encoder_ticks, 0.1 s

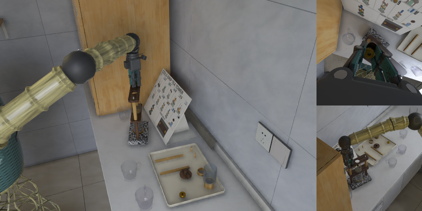R joints 120 2 63 71 128 80 52, 808 173 1089, -1 -1 -100, 9 -100 1, 24. Torso joints 593. Camera 519 -1140 1775, 26 81 -53, 94 -33 -4
3416,2074,2764,2853,3499,2955,2639,24,593

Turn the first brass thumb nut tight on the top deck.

3431,2065,2738,2852,3523,2938,2725,19,593
